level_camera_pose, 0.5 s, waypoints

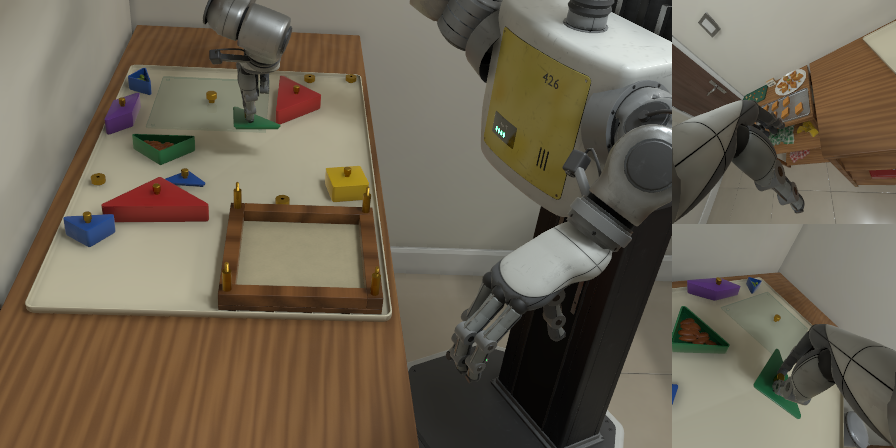R -124 705 1381, 0 100 1, -20 -1 98, 2, tips 16 38 134, 17 62 136, 7 49 68, -11 47 60. L 220 576 629, 0 100 0, 90 0 43, 104, tips 9 10 133, 25 -112 135, 6 -113 135, -11 -113 131. Base. Camera 810, 3 57 82, 100 -6 0
R469676595500600501480499598002t500500500i500500500m500500500r500500500 L555644407500600500590500543104t500500500i500500500m500500500r500500500 B500500500

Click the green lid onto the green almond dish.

R437677593497600501432497574000t501514495i503485494
